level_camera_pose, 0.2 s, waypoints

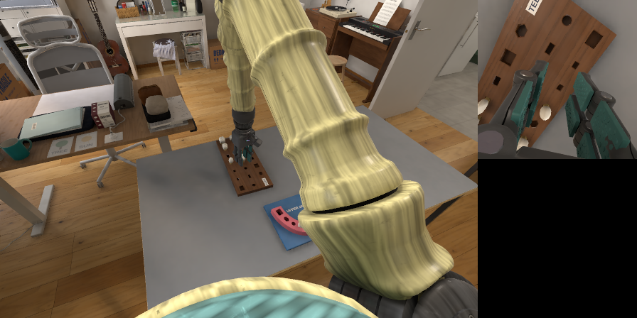R 18 681 689, 0 100 -1, -83 0 -56, 34. Base. Head -30 45. Camera 810, 0 71 71, 100 0 0
R505670422500600499417500444034 B500500500 E500500

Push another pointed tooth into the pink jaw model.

R492675440500600500408500461034 E499500
